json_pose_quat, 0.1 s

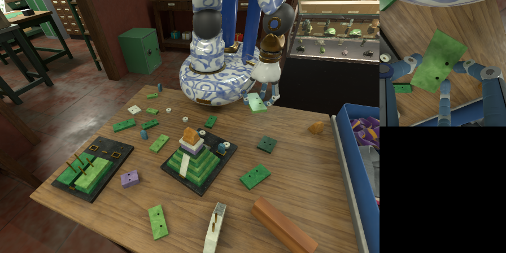R 208 240 930, -1 0 -100, -43 90 1, 46, tips 0 -44 147, 20 16 144, -18 16 144. Base. Camera 777 231 1318, -65 -31 -69, -37 93 -7
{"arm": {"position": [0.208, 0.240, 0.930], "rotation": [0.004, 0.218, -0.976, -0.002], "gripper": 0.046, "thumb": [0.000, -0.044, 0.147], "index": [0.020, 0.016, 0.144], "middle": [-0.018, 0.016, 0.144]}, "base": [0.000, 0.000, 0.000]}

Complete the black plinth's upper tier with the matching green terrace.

{"arm": {"position": [0.253, 0.199, 0.956], "rotation": [0.007, 0.196, -0.981, 0.002], "gripper": 0.030, "thumb": [0.000, -0.027, 0.143], "index": [0.015, 0.008, 0.141], "middle": [-0.011, 0.006, 0.140]}}
